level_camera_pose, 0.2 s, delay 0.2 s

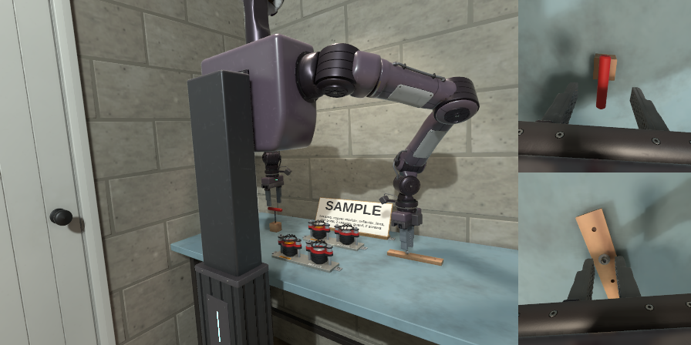R 478 394 982, 0 100 0, 81 0 59, 25. L 50 300 1369, 0 100 0, -66 0 -75, 65. Base. Camera 439, -1 11 99, 100 7 0
R619598495500600500581500559025 L512575592500600500434500425065 B500500500

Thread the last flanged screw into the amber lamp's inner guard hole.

R619602495500600500581500558025
